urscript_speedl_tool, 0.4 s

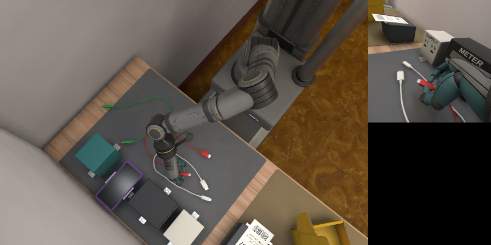R 16 1114 160, 45 89 -7, -15 0 -99, 3, tips 15 27 90, 15 48 91, 5 38 52. Base. Camera 1158, 1 96 30, 100 -1 0

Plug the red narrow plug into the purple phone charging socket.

speedl(in_tool([-0.057, -0.011, -0.035, -0.38, -0.26, 0.94]), a=5)
rq_move(255)
set_thumb([0.000, 0.000, 0.000])
set_index([0.000, 0.000, 0.000])
set_middle([0.000, 0.000, 0.000])
set_base([0.000, 0.000, 0.000])
